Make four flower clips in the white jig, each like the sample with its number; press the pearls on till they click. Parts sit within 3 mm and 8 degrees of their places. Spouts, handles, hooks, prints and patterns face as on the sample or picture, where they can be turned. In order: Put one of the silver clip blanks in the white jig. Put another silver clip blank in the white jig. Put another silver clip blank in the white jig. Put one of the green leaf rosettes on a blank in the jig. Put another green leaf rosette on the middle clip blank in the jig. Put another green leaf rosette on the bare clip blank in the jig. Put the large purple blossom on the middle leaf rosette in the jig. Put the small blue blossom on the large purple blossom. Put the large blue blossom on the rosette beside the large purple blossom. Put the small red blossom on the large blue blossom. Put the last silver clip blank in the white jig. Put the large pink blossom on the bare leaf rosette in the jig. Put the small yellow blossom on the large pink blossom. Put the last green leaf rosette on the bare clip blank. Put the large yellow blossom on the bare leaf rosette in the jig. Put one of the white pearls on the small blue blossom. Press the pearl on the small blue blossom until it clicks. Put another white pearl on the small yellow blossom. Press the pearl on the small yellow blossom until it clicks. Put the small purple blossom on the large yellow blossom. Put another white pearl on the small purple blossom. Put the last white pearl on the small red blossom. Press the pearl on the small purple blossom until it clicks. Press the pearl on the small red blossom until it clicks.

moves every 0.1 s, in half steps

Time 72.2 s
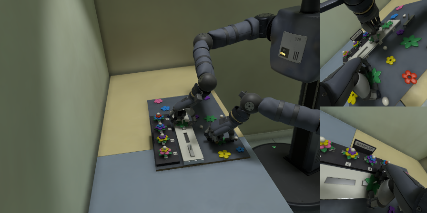C529 R509659487498600494404500530029t516516607i516577607m506544574r490541565l478539559e542594562 L544665461501600506598500482022t516479606i517427607m506456568r490459560l479460555e637625415

Lm500500499
R500496500 Lt500498500i500503500
R500488500r500500501 L501498498
R502476504l501500500 L499492497
R506466513503496499500 L493486496500496500500t501497499
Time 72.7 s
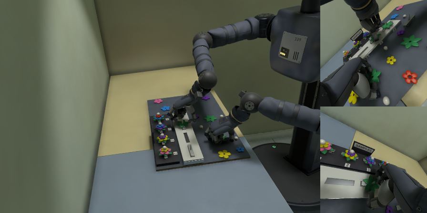C529 R510655488498600494404500529029t516516607i516577607m506544574r490541566l479539560e542592562 L543664460501600507598500483019t516477606i517429607m506456567r490459560l478460554e637625415

R514468531503494499500 L488484493500494500500t501499500
R525478552501492498500 L481482489500494500500m500500501r500500501l501500501
R535488571501490498500 L473478487500494500500t500501500m500500502
R539494583503488499500 L470476485498492499500i500499500m500500503r500500502l501501502
R544500588503488499500 L465476480498492499500m500500503r500500502
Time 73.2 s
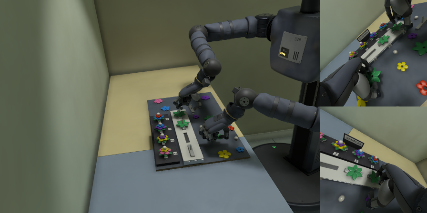C529 R517651503499600495402500521029t516516607i516577607m506544574r490541566l479539560e539588579 L538659457501600506599499489019t517477606i517429607m506456569r490459561l479460556e633623416

R545504589503490499500 L461472475499492502500t500501500l500501502e472480504
R545508589503490499500 L458472473499490502500m500500502r500500502e469478505
R544510591503490499500 L452472472500490500500
R544512591503490499500 L450472471500490500500l500500501
R545512589503490499500 L452474472500490500500m500500501
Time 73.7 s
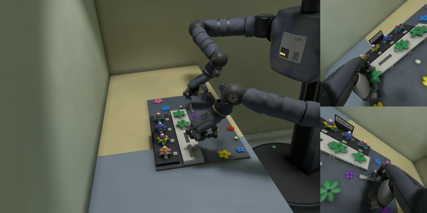C529 R529653528499600497401499511029t516516607i516577607m506544574r490541566l479539560e541587604 L525652449501600506600500497020t517478606i517428607m506456572r490459564l479461558e624617418

R545514586503490499500 L456482472500490500500
R543516585503490499500 L460488474499490502500
R540516579504490498500 L464494479499490502500
R533516566501490498500 L472504484499492502500r500500501
R525514549501492498500 L484510488499494502500
